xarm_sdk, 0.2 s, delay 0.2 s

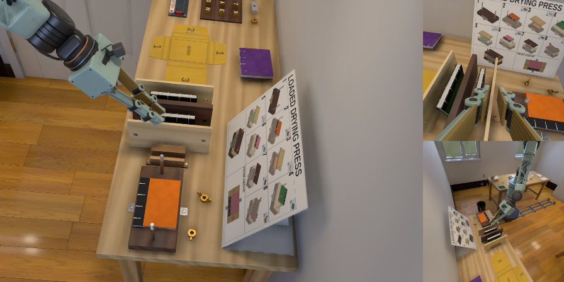R 622 -800 170, -1 -67 -75, -100 0 2, 20. Base. Camera -70 -893 995, 60 -6 -80, 3 -100 10
arm.set_servo_cartesian([622.1, -800.5, 169.8, 178.4, -41.7, -88.8])
arm.set_gripper_position(96)
base.move(0.0, 0.0, 0.0)

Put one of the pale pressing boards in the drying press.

arm.set_servo_cartesian([623.7, -801.9, 162.3, 180.1, -39.9, -90.9])
base.move(0.0, -0.1, 0.0)
